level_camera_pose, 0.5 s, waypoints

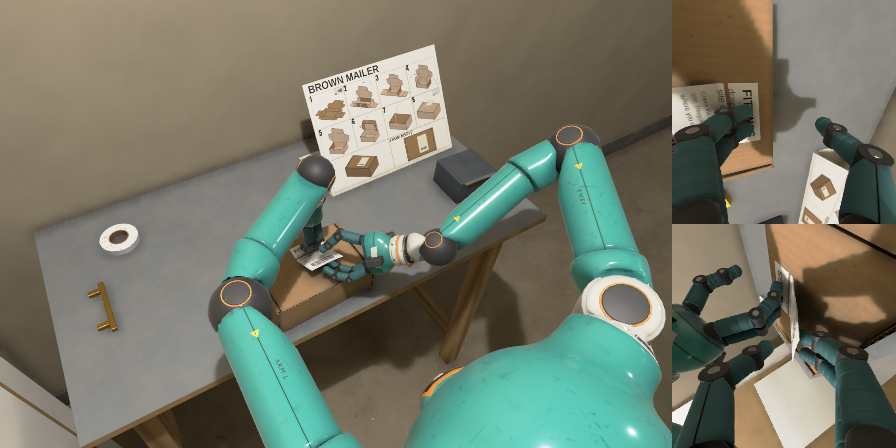R -7 802 646, -89 40 22, 29 86 -41, 24, tips 0 -20 145, 12 19 147, -12 24 147. L -74 819 743, -18 94 29, -49 -34 80, 69, tips 0 44 145, 12 -42 147, -12 -42 147. Base. Camera 930, 1 74 68, 100 -1 0
R498701412411540522529586459024t500500500i500500500m500500500 L482705436482594529451466580069t500500500i500500500m500500500 B500500500

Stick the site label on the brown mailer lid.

R502699411411540522529586459022i500499500m500496500 L481707436481594530451465580077t500500501i500493500m500491500
